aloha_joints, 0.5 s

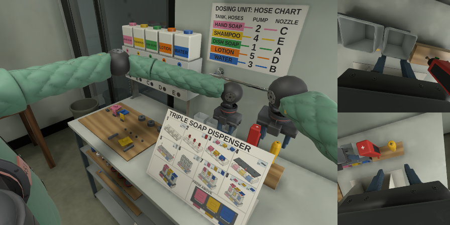R joints 92 65 -87 114 -103 80 -131, 766 -371 259, 33 1 -94, 1 -100 -1, 57. L joints 90 8 -99 76 91 -80 68, 847 -164 128, 2 -1 -100, 1 -100 1, 39. Torso joints 613. Base. Camera 163 -458 669, 62 58 -52, 68 -73 0
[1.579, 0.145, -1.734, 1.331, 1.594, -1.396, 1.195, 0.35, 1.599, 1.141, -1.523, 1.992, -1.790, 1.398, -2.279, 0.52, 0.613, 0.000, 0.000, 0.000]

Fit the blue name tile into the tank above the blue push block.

[1.579, 0.146, -1.734, 1.330, 1.595, -1.397, 1.193, 0.45, 1.599, 1.141, -1.523, 1.992, -1.790, 1.398, -2.279, 0.52, 0.613, 0.000, 0.000, 0.000]
